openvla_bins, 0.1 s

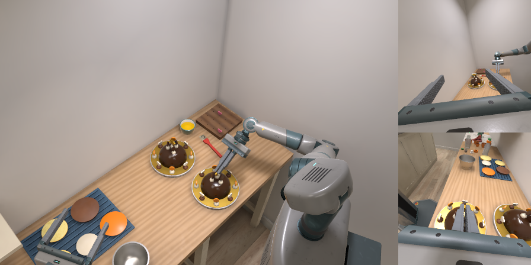R 90 177 1588, -57 82 10, -71 -55 44, 5. L -359 277 1074, 27 -67 70, 95 29 -9, 128. Base. Camera 2342, 5 -66 -75

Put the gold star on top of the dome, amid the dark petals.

128 128 128 128 128 128 28 128 128 128 128 128 128 255 128 128 128
